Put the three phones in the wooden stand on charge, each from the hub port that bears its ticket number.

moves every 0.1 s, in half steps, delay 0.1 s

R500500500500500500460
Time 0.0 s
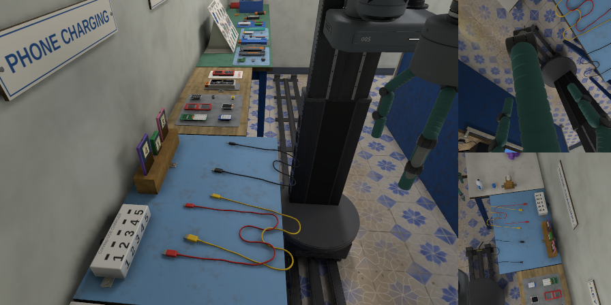C538 R570572333501600500400501509128e579474386

R495504511502502498460
R484510532505506494460
R470516557507510489460
R457524580510512485460
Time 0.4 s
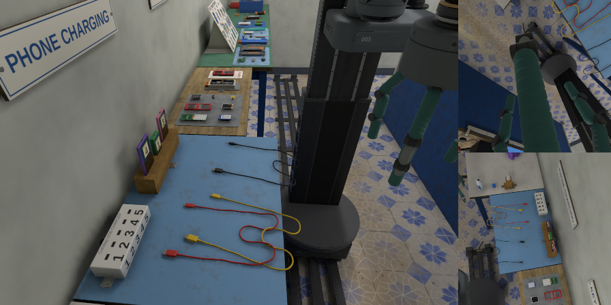C538 R568574338503600503401503512113e578473387

R447530593512514483460
R445532599510516483460
R445534601508518483460
R445536601508518485460
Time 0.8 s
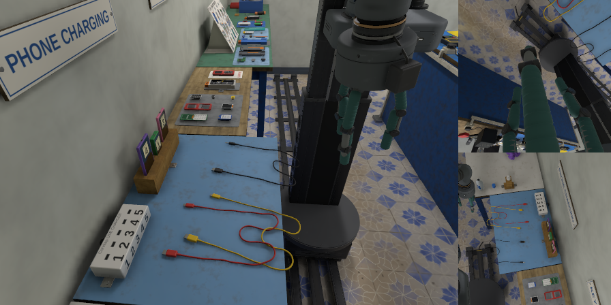C538 R555581361518598509405515526072e561471396

R445536601506518487460
R445536599503518488460
R445536599501518490468
R445538599499518492500
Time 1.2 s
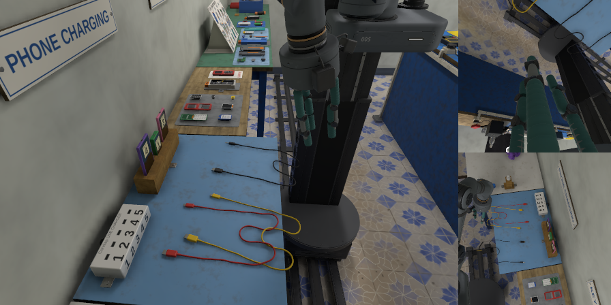C538 R544588379527596508410522537041e549471402

R445540599498518496500
R445540599496518498500
R447540597496518502500
R447542597495518506500
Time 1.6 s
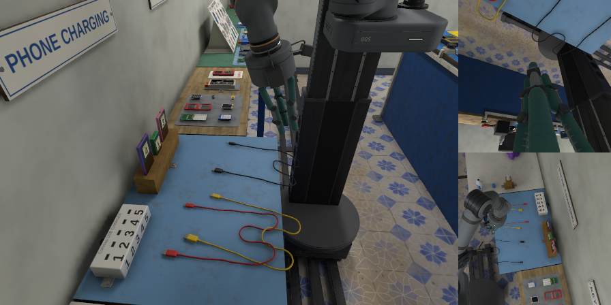C538 R532597401531595501417527549022e533474414

R447544597495516509500
R447546597496514514500
R447550597500510518500
R447554593503506525500
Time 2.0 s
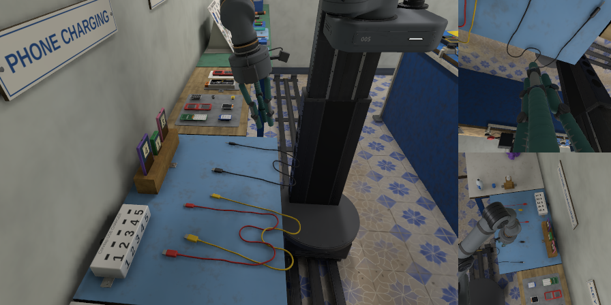C538 R520607422524597494421523557022e519477430

R455550576505502527500
R468538555507496525500
R477532542509492525500
R482528538510490523500
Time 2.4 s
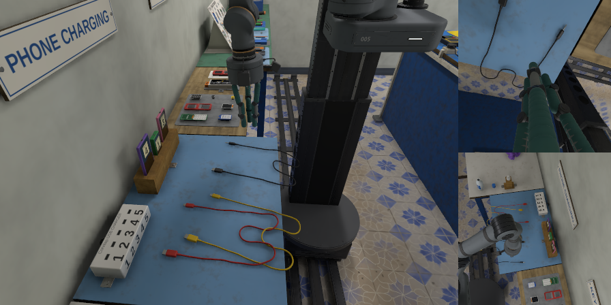C538 R511617437506600497419507558022e514484440

R490524539514488522500
R488520535520480522500
R488518521525468525500e522524464
R489518507533456528500e520532444
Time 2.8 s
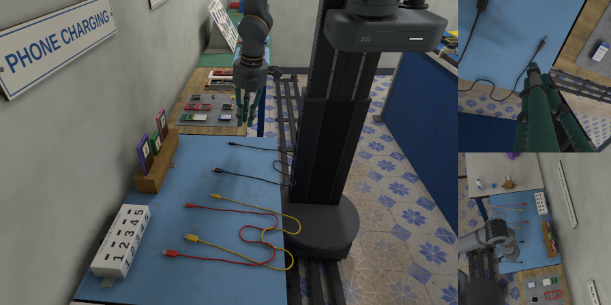C538 R508622446490599507413488547022e522489441

R492516497539446528500
R493514491543440529500
R493514489545438527500
R495516487547438527500e541584436
